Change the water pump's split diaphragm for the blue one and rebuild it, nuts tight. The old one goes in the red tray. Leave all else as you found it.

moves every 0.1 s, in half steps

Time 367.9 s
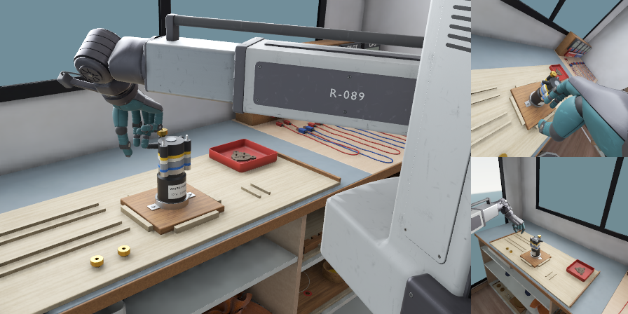C522 R452588475500600501528499596033t515523622i524571623m506572623r492532578l482532570e470536442

R485576425497450500500
R488586435498452501500
R489596447498452501500
R491602457498456501500
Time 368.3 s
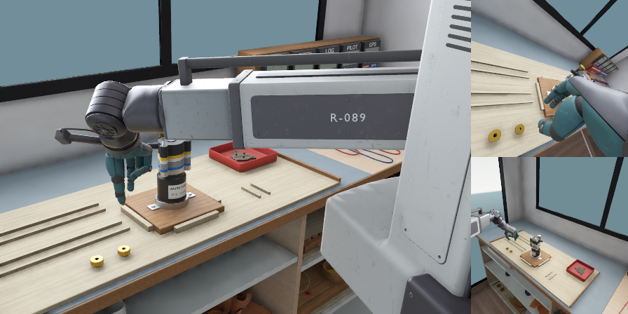C522 R449607462501600501493499600033t515523622i524571623m506572623r492532578l482532570e477551429

R494598472498464501500
R497590482498470501500
R499572491498480501500
R499552498498488501500
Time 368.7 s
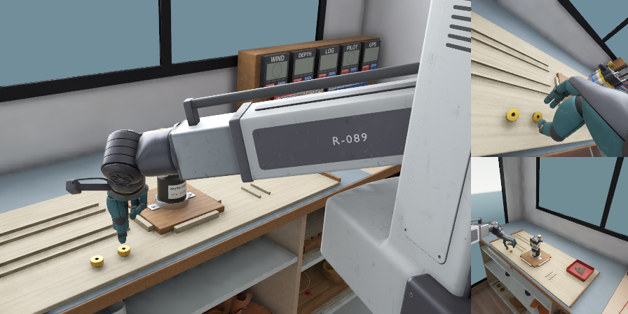C522 R448624458500600501474499597033t515523622i524571623m506572623r492532578l482532570e482566426

R501532502
R502520503
R502510503
hold
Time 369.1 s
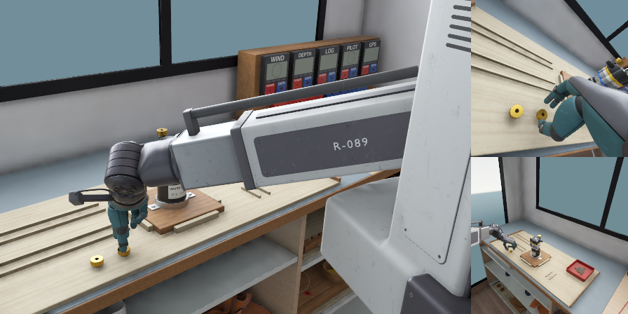C522 R448628458500600500473500596033t515523622i524571623m506572623r492532578l482532570e482570427

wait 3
R501508502t500502500i500499501m500498500
R501518502t501504499i499501500m500498499
R500520503t501511497i499497499m500494498r500499497l501500499
R500518503t500501500i500498500m500499500r499500500l500500501
